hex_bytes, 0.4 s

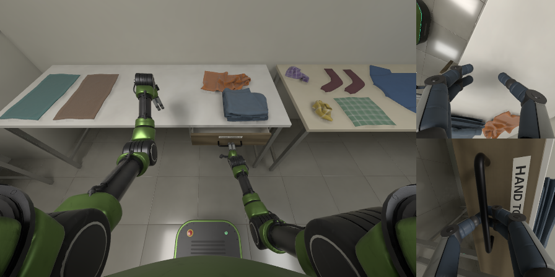R 155 864 546, -2 25 97, -1 -97 25, 0, tips 0 -5 143, 12 0 143, -12 0 143. L -302 622 688, 9 99 11, -44 -6 90, 44, tips 0 31 146, 12 -30 147, -12 -30 147. Base. Head 0 55. Camera 1552, 0 82 57, 100 0 0

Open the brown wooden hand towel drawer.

80E7E378F800800800FFF800800800800800800800800800800800800800800800A63800800800800800800800800800800800800800800
